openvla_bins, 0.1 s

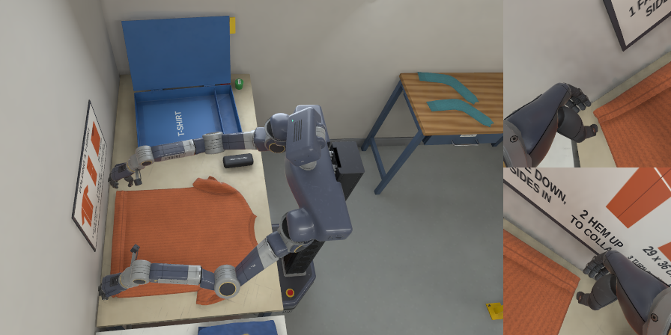R -571 79 1747, -13 53 84, -99 3 -17, 39, tips 15 20 124, 21 74 126, 4 74 125, -13 75 122, -28 76 109. L -521 460 1512, -13 53 84, 98 -2 17, 39, tips 15 -20 125, 21 -74 125, 4 -74 125, -13 -75 122, -28 -76 109. Base. Camera 2462, 10 -53 -84

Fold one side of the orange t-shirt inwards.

137 126 130 128 128 128 105 128 128 128 128 128 128 128 128 128 128 128 128 128 128 128 137 129 128 128 128 128 104 128 128 128 128 128 128 128 128 128 128 128 128 128 128 128 128 128 128
